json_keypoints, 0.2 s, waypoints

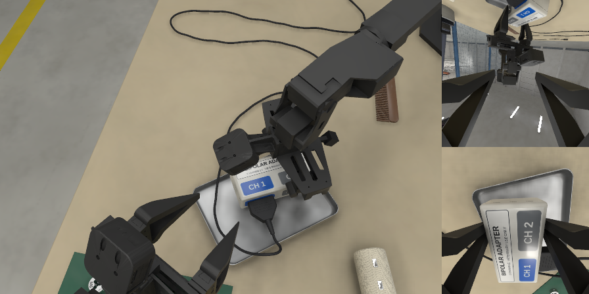R 357 -5 46, 0 -1 -100, -57 82 -1, 60. L 427 146 192, -36 -91 -18, 93 -36 -5, 56. Camera 364 293 611, 16 -48 -86, -95 -30 -2
{"right": {"points": [356.2, -3.3, 166.2, 379.3, -37.6, 46.8, 333.8, 27.6, 45.7]}, "left": {"points": [471.1, 255.7, 213.7, 462.7, 132.4, 189.8, 392.1, 159.7, 193.9]}}

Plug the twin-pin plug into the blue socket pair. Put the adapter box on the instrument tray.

{"right": {"points": [355.8, -2.3, 149.6, 377.3, -34.7, 30.0, 334.3, 26.9, 29.2]}, "left": {"points": [471.0, 255.6, 212.9, 463.5, 132.2, 189.3, 392.7, 159.0, 193.9]}}
